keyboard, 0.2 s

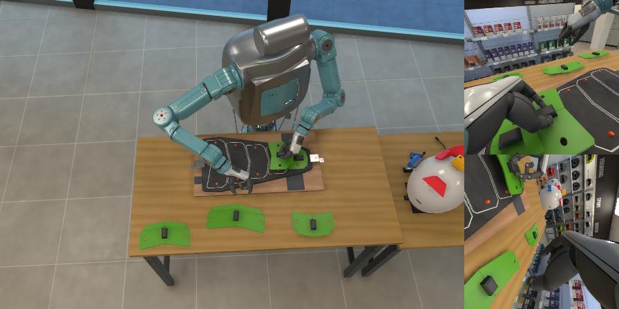R 4 1594 684, 9 82 -57, 99 -10 1, 30, tips 15 16 124, 15 77 125, 6 44 74. L 193 1665 907, -56 83 -1, -3 -1 100, 9, tips 15 -29 124, 16 -62 125, 7 -45 63. Base. Camera 2601, -2 88 48, 100 2 0

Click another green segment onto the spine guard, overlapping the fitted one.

L> a8 f11 s1 q1 x9
